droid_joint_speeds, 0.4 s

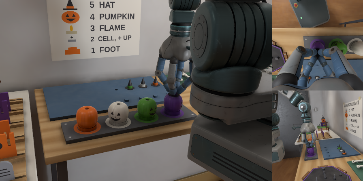R joints -70 106 11 129 0 39 -61, 356 -17 95, 0 0 -100, 90 43 0, 11, tips 0 -15 156, 15 0 156, 0 15 156, -15 0 156. Torso joints 573. Camera -85 557 377, 67 -63 -38, -67 -74 4

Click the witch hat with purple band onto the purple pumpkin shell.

[0.00, 0.00, 0.02, 0.01, 0.00, -0.03, 0.00, 0.92, 0.000, -0.010, 0.003, 0.018, 0.000, 0.005, 0.000, 0.014, 0.004, -0.017, 0.000, 0.006, 0.000]
